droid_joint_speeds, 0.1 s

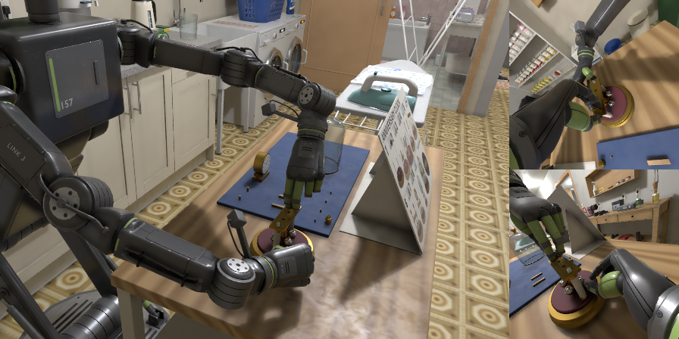R joints 58 7 -34 25 108 -61 -35, 636 -14 44, -25 80 -54, 88 42 21, 0, tips 18 38 124, 16 57 126, 6 44 75, -10 40 66, -21 39 59. L joints 82 21 -80 55 107 -66 -51, 605 67 114, 0 2 -100, -20 98 2, 10, tips 15 -33 125, 24 -58 126, 7 -59 125, -10 -43 56, -22 -42 51. Torso joints 440. Base. Camera 814 -677 596, -34 81 -47, 91 41 6

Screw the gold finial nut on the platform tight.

[-0.01, 0.02, -0.01, 0.05, -0.01, 0.01, 0.04, 0.91, 0.000, 0.000, 0.000, 0.000, 0.000, 0.000, 0.000, 0.000, 0.000, 0.000, 0.000, 0.000, 0.000, 0.000, 0.000, 0.25, 0.35, -0.56, 0.92, -0.77, 0.81, 2.26, 0.81, 0.000, 0.000, 0.000, 0.001, -0.010, 0.000, 0.000, 0.000, 0.000, 0.000, 0.000, 0.000, 0.000, 0.000, 0.000, -0.006, 0.000, 0.000, 0.00]
